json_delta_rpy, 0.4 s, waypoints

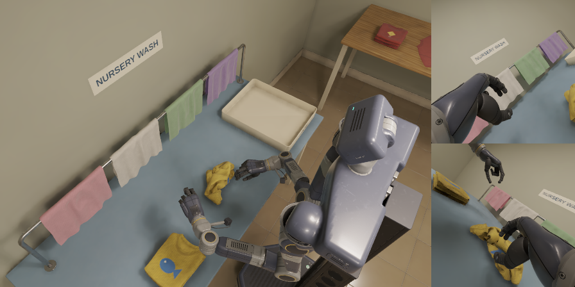R 435 -109 890, 46 43 -78, 51 59 63, 38, tips 15 20 124, 23 73 125, 6 73 125, -10 40 66, -21 39 60. L 514 190 1042, 62 -35 -71, -61 35 -71, 37, tips 15 -21 124, 23 -73 125, 7 -73 125, -10 -40 66, -21 -39 59. Base. Camera 89 646 2218, 34 -51 -79, -81 -59 3

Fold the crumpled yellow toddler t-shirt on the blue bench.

{"right": {"position": {"x": 22.1, "y": 76.6, "z": -31.7}, "rotation": {"roll": -5.6, "pitch": -7.4, "yaw": 14.7}, "grip": 0.40, "thumb": {"thumb_x": 0.1, "thumb_y": -0.1, "thumb_z": 0.0}, "index": {"index_x": 0.0, "index_y": -0.1, "index_z": 0.3}, "middle": {"middle_x": 0.0, "middle_y": 0.7, "middle_z": -0.7}, "ring": {"ring_x": 0.0, "ring_y": 0.2, "ring_z": -0.3}, "little": {"little_x": 0.5, "little_y": 0.1, "little_z": -0.8}}, "left": {"position": {"x": -0.2, "y": -0.2, "z": 0.2}, "thumb": {"thumb_x": -0.4, "thumb_y": 0.2, "thumb_z": 0.0}, "index": {"index_x": 0.0, "index_y": 0.2, "index_z": 0.5}, "middle": {"middle_x": 0.0, "middle_y": -0.1, "middle_z": -0.1}, "ring": {"ring_x": -0.1, "ring_y": -0.1, "ring_z": 0.2}, "little": {"little_x": -0.3, "little_y": -0.2, "little_z": 0.4}}, "base": {"forward": -0.1, "left": -0.1, "turn_left": 0.0}}
